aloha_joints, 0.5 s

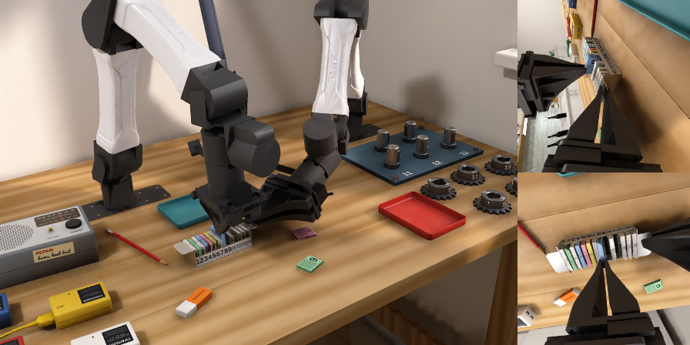R joints 13 12 108 59 87 12, 329 -218 849, 2 6 -100, -3 100 6, 5. L joints 49 31 125 -41 68 78, 312 -148 831, 26 -88 -40, -9 39 -92, 6. Camera 1063 -596 1347, -76 48 -44, 54 84 -3
[0.854, 0.546, 2.174, -0.708, 1.181, 1.368, 0.08, 0.232, 0.207, 1.885, 1.021, 1.514, 0.204, 0.06]

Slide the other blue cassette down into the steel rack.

[0.854, 0.546, 2.174, -0.708, 1.181, 1.368, 0.04, 0.227, 0.268, 1.844, 1.052, 1.502, 0.193, 0.00]
